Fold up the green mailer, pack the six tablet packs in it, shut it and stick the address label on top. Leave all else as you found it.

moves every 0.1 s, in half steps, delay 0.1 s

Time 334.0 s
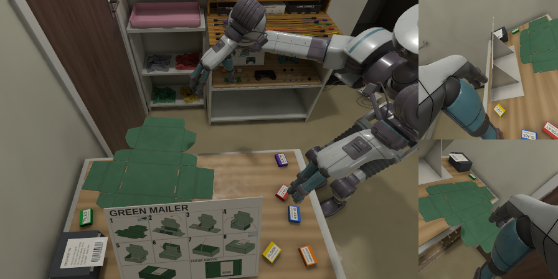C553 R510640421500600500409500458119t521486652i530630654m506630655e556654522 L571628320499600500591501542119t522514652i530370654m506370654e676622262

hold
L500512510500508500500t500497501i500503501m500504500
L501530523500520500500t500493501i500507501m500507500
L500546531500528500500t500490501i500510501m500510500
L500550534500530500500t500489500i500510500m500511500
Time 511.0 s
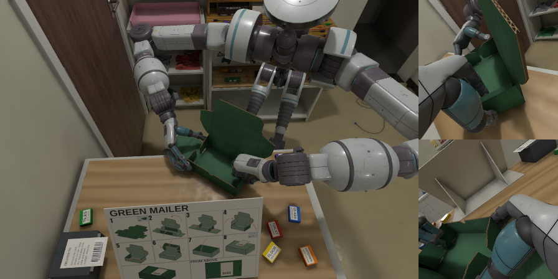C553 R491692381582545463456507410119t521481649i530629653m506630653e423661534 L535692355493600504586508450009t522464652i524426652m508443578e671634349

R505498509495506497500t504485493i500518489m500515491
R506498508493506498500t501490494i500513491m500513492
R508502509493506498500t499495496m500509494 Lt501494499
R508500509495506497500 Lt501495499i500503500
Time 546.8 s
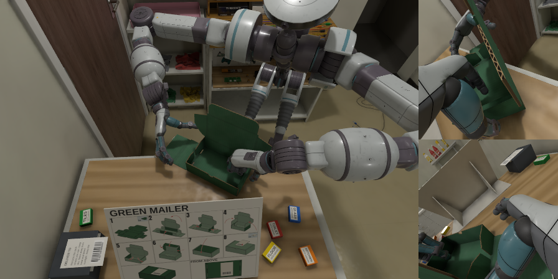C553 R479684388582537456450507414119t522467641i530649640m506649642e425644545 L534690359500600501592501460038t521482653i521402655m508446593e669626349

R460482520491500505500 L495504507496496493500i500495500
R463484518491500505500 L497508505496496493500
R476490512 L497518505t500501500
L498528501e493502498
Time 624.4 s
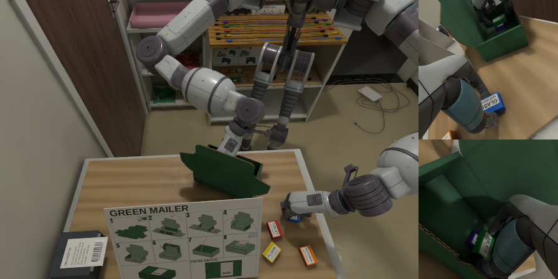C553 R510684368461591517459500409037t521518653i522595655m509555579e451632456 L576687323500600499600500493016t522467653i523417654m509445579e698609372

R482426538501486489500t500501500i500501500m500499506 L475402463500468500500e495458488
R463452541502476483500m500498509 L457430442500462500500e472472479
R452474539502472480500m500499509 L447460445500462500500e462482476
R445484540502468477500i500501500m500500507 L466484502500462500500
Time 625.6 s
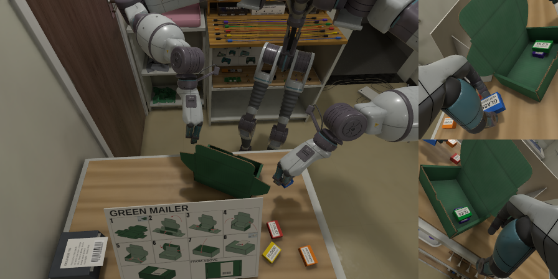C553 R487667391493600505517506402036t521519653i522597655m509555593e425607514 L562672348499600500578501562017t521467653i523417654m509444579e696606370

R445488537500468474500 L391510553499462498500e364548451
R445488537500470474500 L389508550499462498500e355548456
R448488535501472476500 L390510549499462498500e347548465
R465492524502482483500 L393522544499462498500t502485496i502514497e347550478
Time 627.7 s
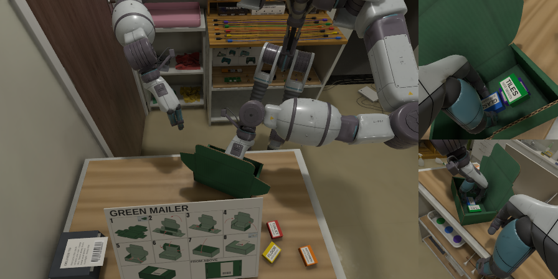C553 R474664401513599506544500410036t521519653i522597655m509555593e425601528 L523695361500600499541501591018t522468653i523415655m509444579e648630363

Lt501493499i501508499
Lt500501500i500501500
Li500499500
hold
Lt500500499i500499500
Lt500501500i500499500
Lt500504500i499496500
Li499495500
Lt500502500
Li500497500
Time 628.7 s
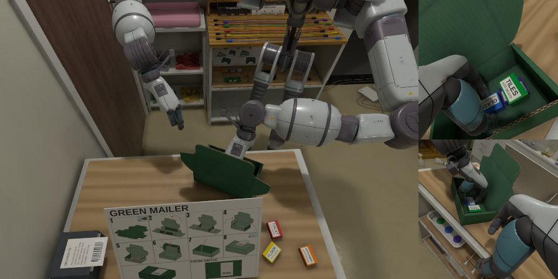C553 R474664401512599506544500410036t521519653i522597655m509555593e425601528 L523695361500600499541500591024t522472653i522411655m509444579e648630363

L503478503i500498500
L506434513e504470489
L520402518500504500500t500503500i500498500m500501505e517452483
L538398515500510500500t500504500m500502509e543446486
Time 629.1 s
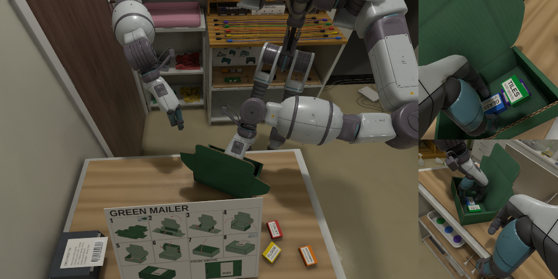C553 R474664400513599506544500410036t521519653i522597655m509555593e425601528 L524687363500600499541501591025t522472653i522409654m509445579e649625361

L565424501502516499500m500502509e580450494
L590452477502522499500m500500508e613452505
L606476459502526499500e639456518
L612486454503528500500m500499503e646458530
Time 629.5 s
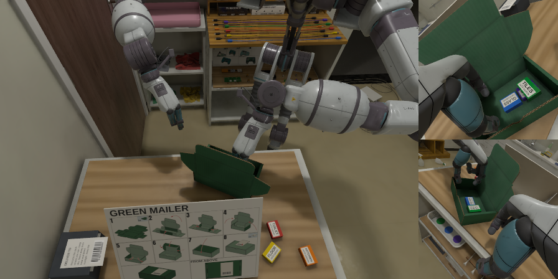C553 R474664401513599506544500410036t521519653i522597655m509555593e425601528 L538674361500600499551501586028t522476653i522408654m509446590e669616362

L610482454503528500500e643454538
L610484454503526500500m500500501e636452546
L608484455501526502500e630452554
L610484454501526502500e621452559
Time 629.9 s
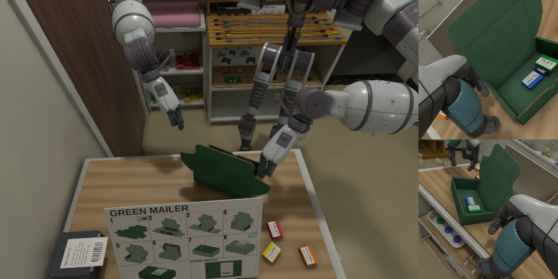C553 R474664401513599506544500410036t521519653i522597655m509555593e425601528 L559670352500600499566500575029t522476653i522408655m509446592e696606370

L607484448503528500500e606454560
L598486437502528499500e586460554
L570488419501526502500e551468533
L530496401501526502500
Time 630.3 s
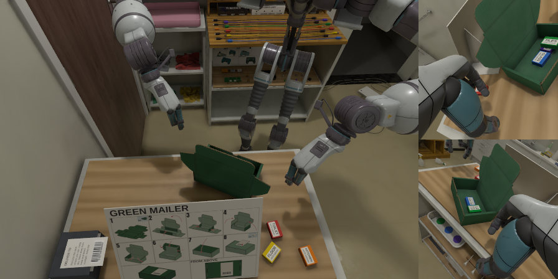C553 R474664401512599506544500410036t521519653i522597655m509555593e425600528 L579667341501600499580500561029t522476653i522408655m509446593e714598380

L494496386501526502500
L477498381502526499500
L471502384500526500500
L467506387500528500500e426508454
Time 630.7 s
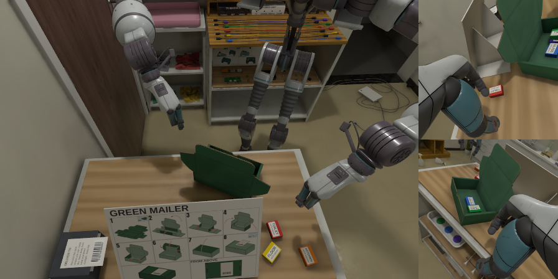C553 R474664401512599506544500410036t521519653i522597655m509555593e425601528 L579666319500600500589500545029t522476653i522408655m509446593e705599374

R501500502 L457522416500528500500e423514457
L440542461498526501500e427524464
L431568513497526500500e437538474
L428574544497526500500e446540482
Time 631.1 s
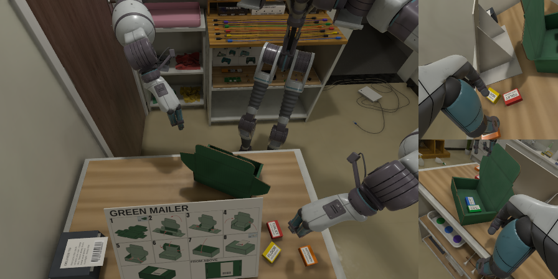C553 R474664401512599507544500410036t521519653i522597655m509555593e425601528 L569672306500600501596500528029t522476653i522408655m509446593e690603366

L444560546497520500500e463532489
L472532529498512501500
hold
L503498500500500500500
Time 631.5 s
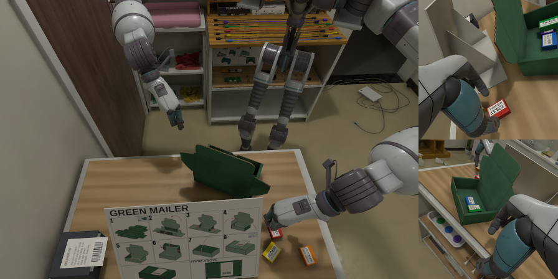C553 R474664401513599506544500410036t521519653i522597655m509555593e425601528 L560682312500600499599500516029t522476653i522408655m509446593e685607365

hold
hold
hold
hold
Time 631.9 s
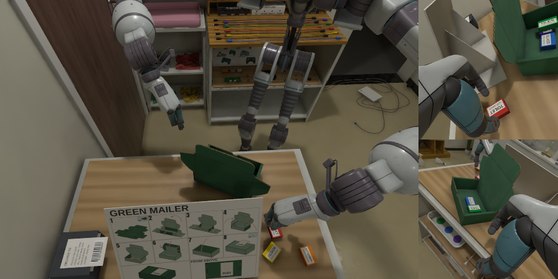C553 R474664401512599506544500410036t521519653i522597655m509555593e425601528 L560682312500600499599500516029t522476653i522408655m509446593e685607365

L499500498
hold
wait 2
L492518494500498500500
L485538489
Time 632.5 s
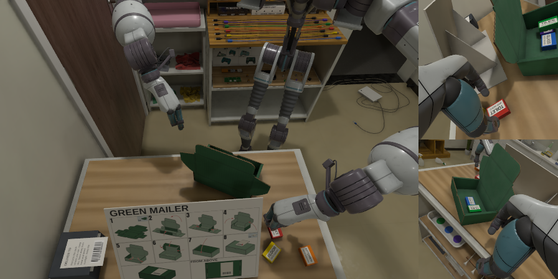C553 R474664401512599506544500410036t521519653i522597655m509555593e425601528 L559683312500600499599500517029t522476653i522408655m509446593e684608365

L484554487500498500500
L490554490500498500500t500499500i500501500
L496546495t500496500i500504500
L498536501e493510501
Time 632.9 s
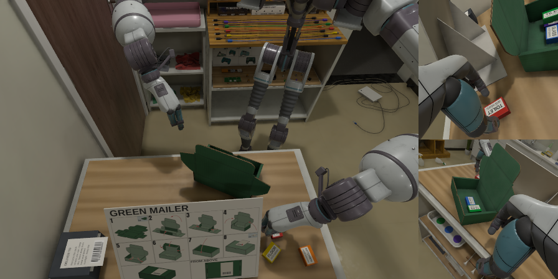C553 R474664401512599506544500410036t521519653i522597655m509555593e425601528 L557692310501600500598499518028t522476653i522408655m509446593e680613364

L500520500498498501500i500504500
Lt500498500i500503500
Lt500501500i500501500
Lt499498500i500503500
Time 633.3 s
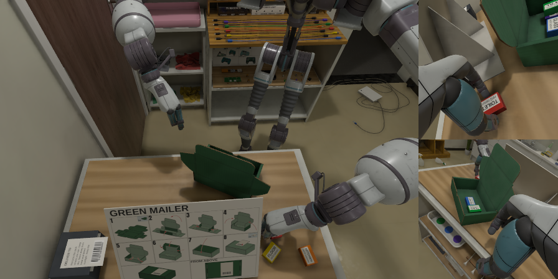C553 R474664401512599506544500410036t521519653i522597655m509555593e425601528 L557695310500600500598500519023t522472653i522412655m509446593e680614365

Lt500494500i501506500
Lt500491500i501509500
Lt500491501i501505500
Lt500499500
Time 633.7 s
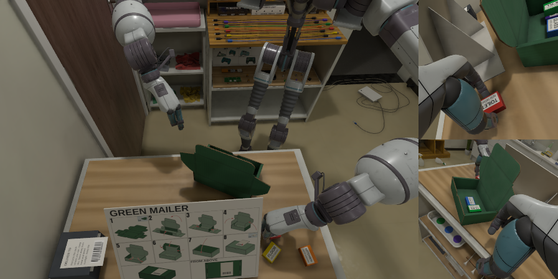C553 R474664401513599506544500410036t521519653i522597655m509555593e425601528 L557695310500600500598500519017t521468653i522415655m509446593e680614365

Lt501494498i502510497m500500497
Lt501488496i502517495m500501496
Lt501486496i502517495
L502494499t501484496i502516496m500500496
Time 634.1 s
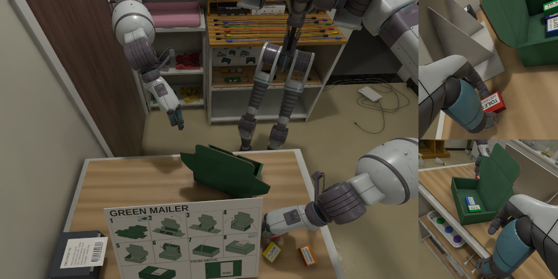C553 R474664401513599506544500410036t521519653i522597655m509555593e425601528 L557696310500600500598500519016t521468653i523417654m509447589e680614365

L502456499500494500500m500500496
L501412502500488500500t502484496m500500496
L513388515500478500500m500500496e542440504
L531402537500468500500
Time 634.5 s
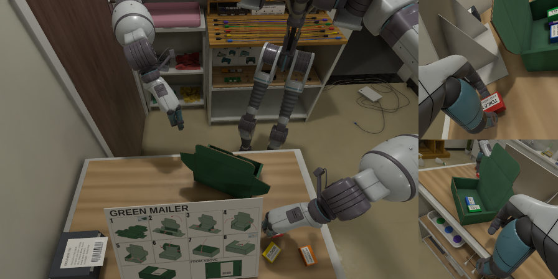C553 R474664400513599506544500410036t521519653i522597655m509555593e425600528 L558682311500600500596500526015t521467653i523417654m509446584e684607365

L554434559500462500500m500500496
L569468578502462499500
L569486591502464499500
L550490596500464500500m500498498
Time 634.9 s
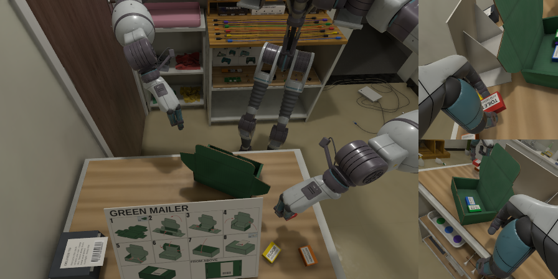C553 R474664401513599506544500410036t521519653i522597655m509555593e425600528 L568673323500600499588500548015t521467653i523417654m509446580e701601372

L499498594500464500500e517506512
L449504586502462499500
L413508577500462497500
L401510569500462497500
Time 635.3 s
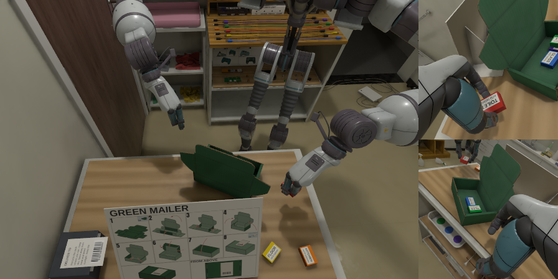C553 R474664401512599506544500410036t521519653i522597655m509555593e425601528 L567672341499600500573501568016t521467653i523417654m509444579e699605371

L400510567500464497500e382544452
L401510566500464500500e371542456
L406522562499464498500e366548463
L411540550499466498500e369556476
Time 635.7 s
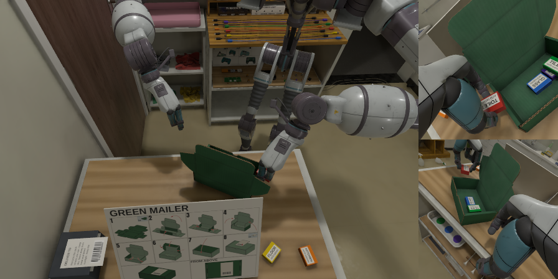C553 R474664401512599506544500410036t521519653i522597655m509555593e425601528 L548674354499600500553501585016t521467653i523417654m509444579e675614363

L434570521500476497500e406556492
L462590492e450550505
L489592483e482542510
L497570490e494532508
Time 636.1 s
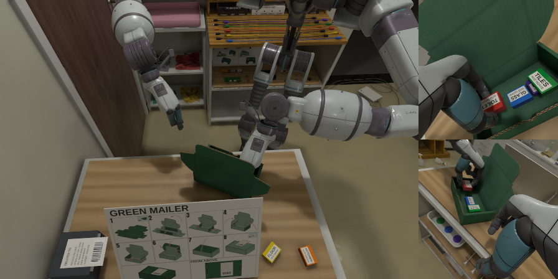C553 R474664401513599506544500410036t521519653i522597655m509555593e425601528 L537688357500600500541500591016t521467653i523417654m509444579e662624363

L499536496e498516507
L498516501e500506503
hold
hold
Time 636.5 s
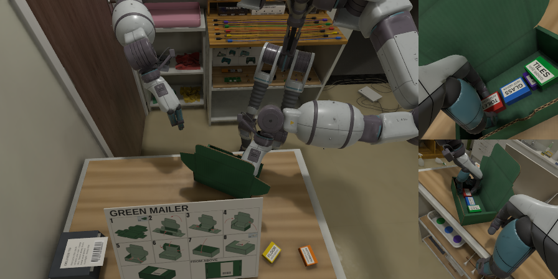C553 R474664401512599506544500410036t521519653i522597655m509555593e425601528 L536695356500600500541500591016t521467653i523417654m509444579e662626364

hold
Lt501492498i501508498
Lt500501500i500501500
Li500499500
hold
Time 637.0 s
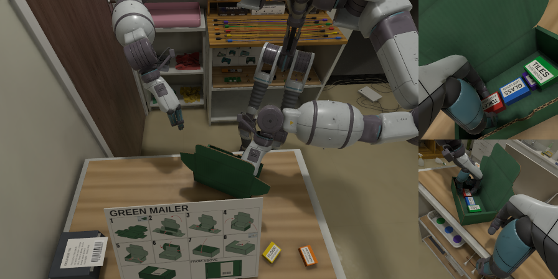C553 R474664401512599506544500410036t521519653i522597655m509555593e425601528 L536695356500600500541500591019t521469653i523416655m509444579e662626364

Lt501500500i500499500
Lt500501500i500499500
Lt500503500i499497500
Lt500503500i500496500
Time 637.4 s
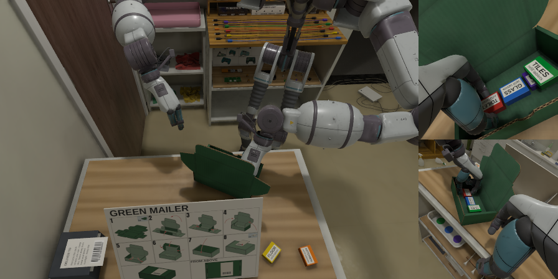C553 R474664401512599506544500410036t521519653i522597655m509555593e425601528 L536695356500600500541500591021t521471653i522414655m509444579e662626364

Lt500502500i500497500
hold
L503476503
L505434512
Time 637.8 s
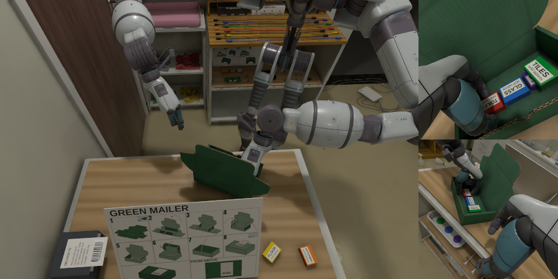C553 R474664401513599506544500410036t521519653i522597655m509555593e425601528 L537692356500600500541500591024t521472653i522411655m509444579e662626363

L510406515497506500500t500503500i499497500m500501505e514456489
L518408516496514498500t500504500m500500507e527448488
L534432503493524498500m500500507e549450496
L545462486493532498500m500500507e573458507
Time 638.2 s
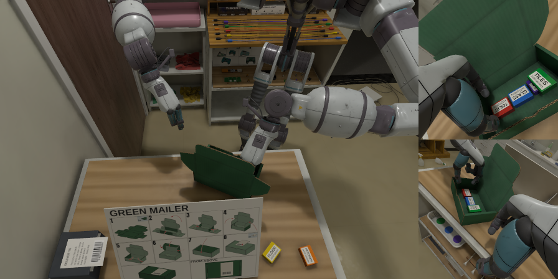C553 R474664401513599506544500410036t521519653i522597655m509555593e425601528 L540677358501600497549503587028t521476653i522409655m509445585e668617362

L554484471493538498500m500501506e586462517
L553490464492540499500m499501505e587464521
L554494465492540499500e587466524
L554496465490540498500m500500502e584466527
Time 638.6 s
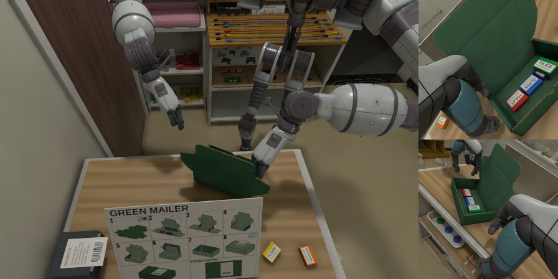C553 R474664401513599506544500410036t521519653i522597655m509555593e425601528 L551674352501599490570507571029t521476653i522408655m508446592e685610365

L555496463490540498500e581462529
L555496463492540499500
L556496461492540499500
L556496464492540499500
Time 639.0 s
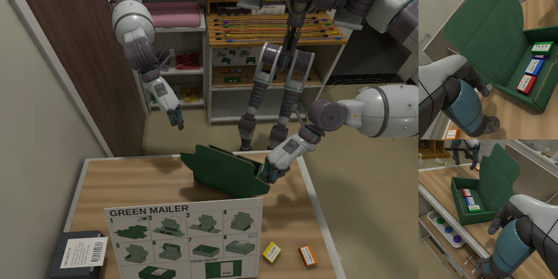C553 R474664401513599506544500410036t521519653i522597655m509555593e425601528 L561673345499598483587510549029t521476653i522408655m509446593e699602371

L555496463490540500500
L555496463492540499500
L548500458492540499500e537458519
L539502450490540498500
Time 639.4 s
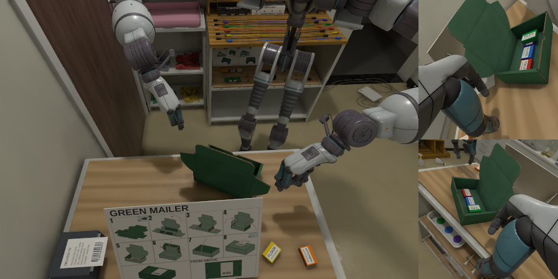C553 R474664401513599506544500410036t521519653i522597655m509555593e425601528 L572672337494597477597511522029t521476653i522408655m509446593e709595377

L521508444490540498500
L503512441492540496500
L484516440492540499500
L473518442490540498500
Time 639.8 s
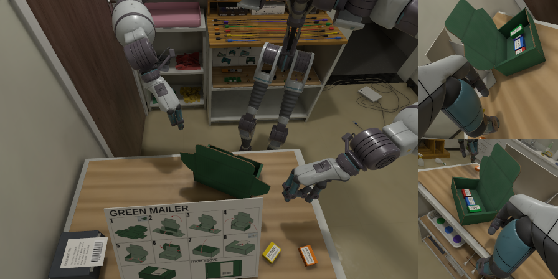C553 R474664401512599506544500410036t521519653i522597655m509555593e425601528 L573674325489595472599510494029t521476653i522408655m509446593e707592374

L470518445490540498500
L468516449490540498500
L468518449489540499500
L468518449489540499500
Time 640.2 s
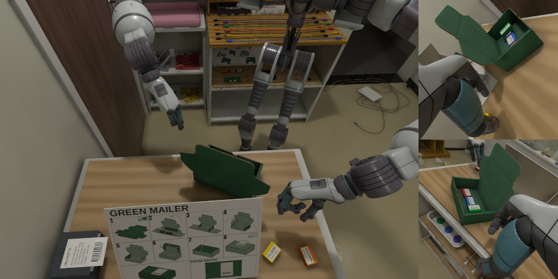C553 R474664401512599506544500410036t521519653i522597655m509555593e425601528 L567678314482594470594507466029t521476653i522408655m509446593e696598369

L470520447489540499500e434534474
L470518445490538498500e432528473
L470518445490538498500e424526474
L470522447489538496500e420528475
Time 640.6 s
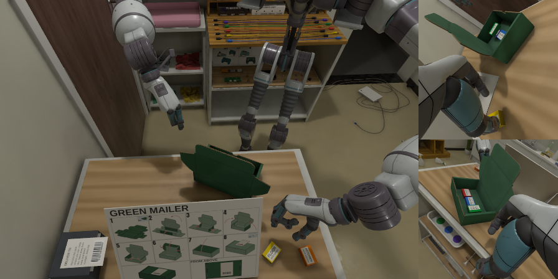C553 R474664401512599507544500410036t521519653i522597655m509555593e425601528 L560681304474592470581504442029t521476653i522408655m509446593e683605364

L474512456489532499500e435518481
L487508477
hold
hold
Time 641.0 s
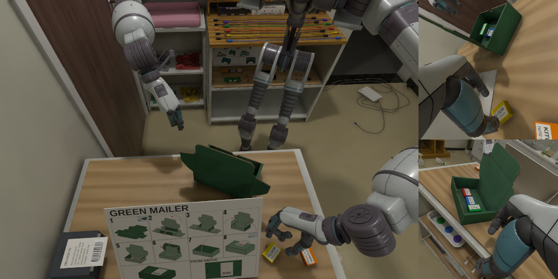C553 R474664400513599506544500410036t521519653i522597655m509555593e425601528 L556683298470590469572500431029t521476653i522408655m509446593e674608361

hold
hold
hold
hold
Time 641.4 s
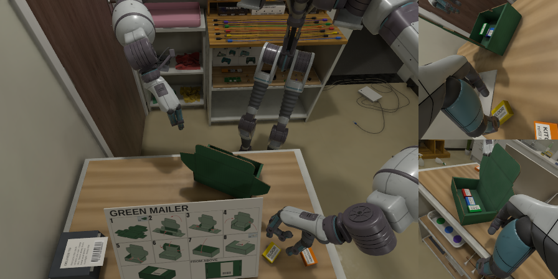C553 R474664401512599506544500410036t521519653i522597655m509555593e425601528 L557683298471590469572500431029t521476653i522408655m509446593e674607361

L499500498
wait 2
L500502500
hold
L499504498
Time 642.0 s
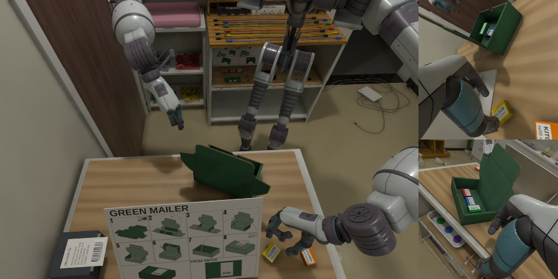C553 R474664401512599506544500410036t521519653i522597655m509555593e425601528 L557683298471590469573500431029t521476653i522408655m509446593e674608361

L492518494500498500500
L487536487500496500500
L484548484500494500500
L483546483t500499500i500501500
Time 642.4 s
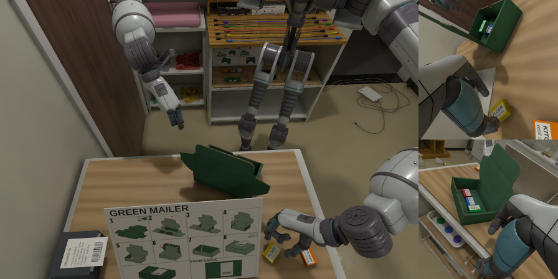C553 R474664401512599506544500410036t521519653i522597655m509555593e425601528 L555688296471591469574500432029t521476653i522408655m509446593e670611361

L487540485t500495500i500505500
L488532489499498498500e475512498
L495518494t500498500i500502500e487502497
Lt501493499i501507499m500500497
